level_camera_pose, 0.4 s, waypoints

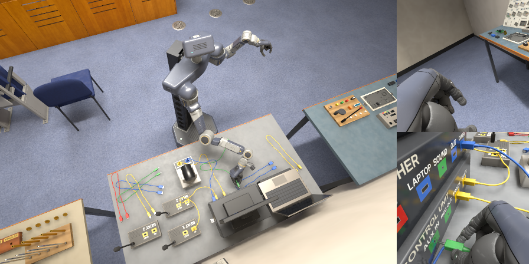R 276 1436 276, 22 80 -56, -93 0 -36, 2, tips 16 35 124, 16 58 126, 7 45 63, -10 43 56, -22 42 51. L 539 1160 1231, 43 88 -19, -87 34 -36, 19, tips 15 -23 124, 15 -71 126, 6 -44 74, -10 -40 66, -21 -39 60. Base. Camera 1477, 0 90 43, 100 0 0
R569859319522580444407500464002t500500500i500500500m500500500r500500500l500500500 L635790558543588481413534464019t500500500i500500500m500500500r500500500l500500500 B500500500

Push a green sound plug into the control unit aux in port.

R570859317522580444407500464000t501508498i501492497m500500501 Lt501499500i500501500r500499500l500500499
